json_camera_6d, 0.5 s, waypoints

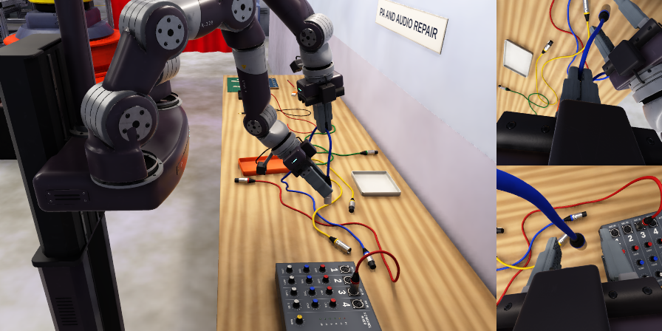R 183 49 1003, 70 70 18, -9 33 -94, 53. L 181 -95 994, 18 83 53, -94 31 -16, 5. Base. Camera 715, 1 -89 -46
{"right": {"position": [0.183, 0.049, 1.003], "rotation": [0.713, -0.639, -0.287, -0.086, 0.327, -0.941], "gripper": 0.053}, "left": {"position": [0.181, -0.095, 0.994], "rotation": [0.297, 0.463, -0.835, -0.937, 0.310, -0.161], "gripper": 0.005}, "base": [0.000, 0.000, 0.000]}

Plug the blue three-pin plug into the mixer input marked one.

{"right": {"position": [0.191, 0.052, 1.003], "rotation": [0.759, -0.590, -0.275, -0.096, 0.316, -0.944], "gripper": 0.046}, "left": {"position": [0.181, -0.096, 0.994], "rotation": [0.297, 0.462, -0.835, -0.937, 0.310, -0.161], "gripper": 0.000}, "base": [0.000, 0.000, 0.001]}
